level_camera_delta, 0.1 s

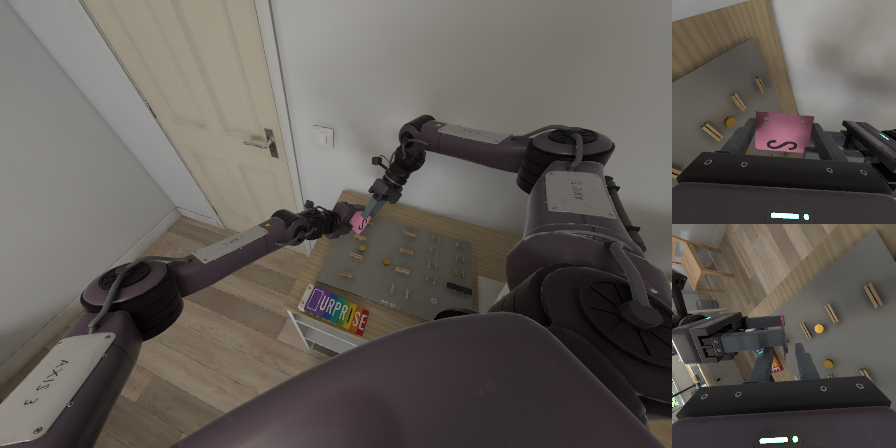R 106 548 471, -48 83 -29, 62 55 55, 32. L 64 575 476, 62 56 56, 48 -83 29, 79. Base. Head -26 52. Camera 754, 0 79 62, 100 0 0

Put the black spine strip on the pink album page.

R519484502501499498500 L498500498499499500490 B500500500
